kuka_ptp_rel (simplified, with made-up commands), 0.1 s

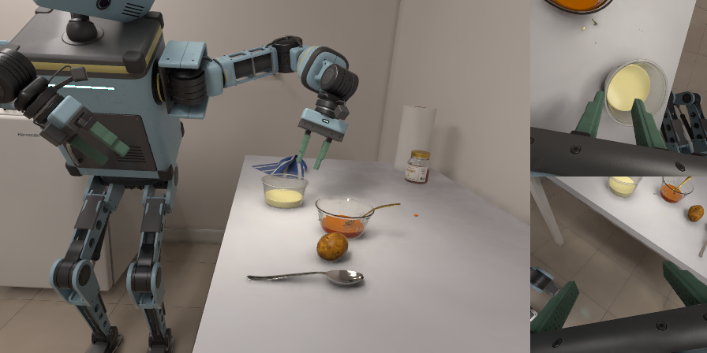R joints 123 7 -86 89 -63 55 -69, 431 174 904, -29 67 -68, 68 65 35, 110. L joints 94 128 -75 110 124 -73 -25, 241 586 863, 16 -30 -94, -6 -95 30, 36. Torso joints 297. Camera 1107 474 1074, -96 1 -28, -1 100 5

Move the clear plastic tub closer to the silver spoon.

R: PTP_REL {A1 -4.78, A2 0.22, A3 -0.24, A4 0.26, A5 -1.04, A6 -7.24, A7 1.56}
L: PTP_REL {A1 0.10, A2 -0.29, A3 -1.72, A4 0.24, A5 -0.51, A6 1.55, A7 -0.43}
